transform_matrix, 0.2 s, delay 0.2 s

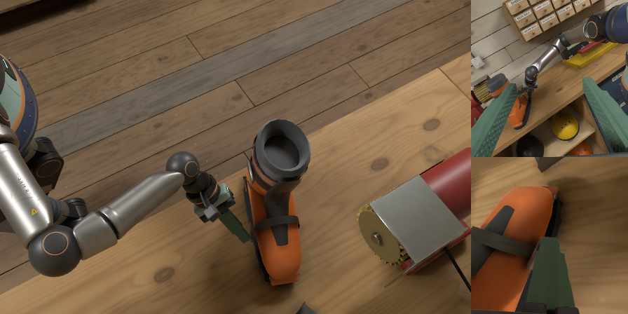R 429 -608 80, 33 -61 -72, -88 9 -47, 0. L 389 81 391, -35 -93 -7, -87 35 -35, 80. Camera 140 -890 1130, 31 38 -87, 85 -53 7
right matrix: -0.351 -0.877 0.327 0.429 -0.785 0.086 -0.613 -0.608 0.510 -0.472 -0.719 0.080; gripper: 0.000
left matrix: -0.355 -0.868 -0.348 0.389 0.063 0.350 -0.935 0.081 0.933 -0.353 -0.070 0.391; gripper: 0.080

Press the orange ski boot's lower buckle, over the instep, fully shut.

right matrix: -0.351 -0.877 0.327 0.438 -0.786 0.086 -0.612 -0.618 0.509 -0.472 -0.720 0.081
left matrix: -0.355 -0.868 -0.349 0.389 0.063 0.350 -0.935 0.081 0.933 -0.353 -0.070 0.391
